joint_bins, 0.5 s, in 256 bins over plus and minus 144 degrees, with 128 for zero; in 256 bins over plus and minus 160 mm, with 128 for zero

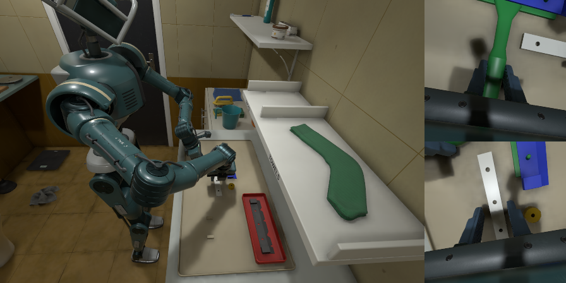R joints 80 47 -103 94 -84 58 -50, 466 -177 46, -2 30 -95, 100 6 -1, 38. L joints 56 6 -89 98 31 -93 92, 404 -54 23, 41 2 -91, 3 -100 -1, 26. Torso joints 507. Base. Camera 368 -728 704, 9 77 -63, 100 -7 5

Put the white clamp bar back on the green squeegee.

126 126 127 126 127 126 128 87 128 128 128 128 128 128 128 0 128 128 128 128
